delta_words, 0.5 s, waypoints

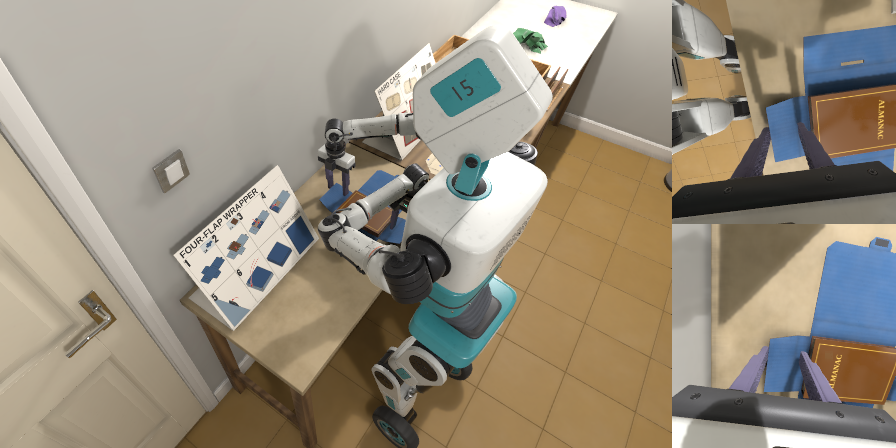R 7 1173 1138, 5 100 -3, 80 -6 -59, 57. L 220 1174 943, -5 100 3, -81 -6 58, 51. Base. Camera 1207, 0 77 64, 100 0 0

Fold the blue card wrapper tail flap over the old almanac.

R right 30 up 43 near 23 tipnear 4 tipleft 2 open 8 L left 31 up 43 away 21 tipaway 4 tipright 2 close 1 B500500500
